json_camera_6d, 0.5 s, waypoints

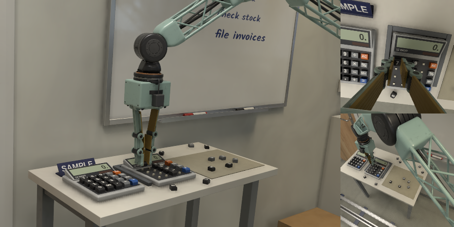R -83 135 1324, -7 98 19, 73 -8 68, 19. Base. Camera 1248, 8 -98 -19
{"arm": {"position": [-0.083, 0.135, 1.324], "rotation": [-0.677, -0.185, 0.713, 0.733, -0.077, 0.676], "gripper": 0.019}, "base": [0.000, 0.000, 0.000]}

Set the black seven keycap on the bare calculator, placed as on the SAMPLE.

{"arm": {"position": [-0.084, 0.141, 1.326], "rotation": [-0.678, -0.187, 0.711, 0.731, -0.073, 0.678], "gripper": 0.000}, "base": [0.000, 0.000, 0.000]}
